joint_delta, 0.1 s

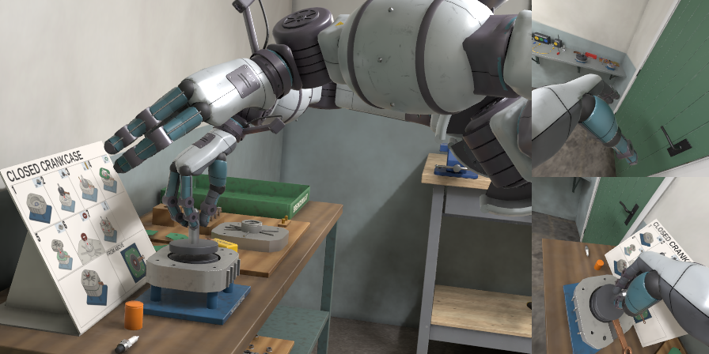R joints 121 36 -93 122 66 -61 47, 616 72 1024, 1 -2 -100, 69 72 -1, 6, tips 22 45 152, 33 69 154, 8 74 155. L joints 79 113 -41 138 50 -79 153, 532 590 1237, 79 5 -61, 9 -100 3, 119, tips 21 14 152, 30 -130 154, 6 -130 154. Torso joints 436. Base. Camera 157 1553 1380, 22 -96 -17, -97 -23 7

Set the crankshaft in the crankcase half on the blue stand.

R499500501502498499501494t504533485i496483493m500482491 L501502499501500501501500t500500500i500500500m500500500 B500500500
